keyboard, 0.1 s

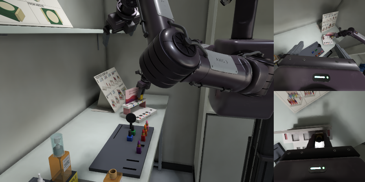R 23 432 1322, -27 94 21, 62 0 79, 27. L -71 15 774, -27 62 73, 78 -31 55, 110. Base. Camera 559, 0 29 96, 100 0 0

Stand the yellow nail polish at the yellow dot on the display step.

R> a1 f2 x6
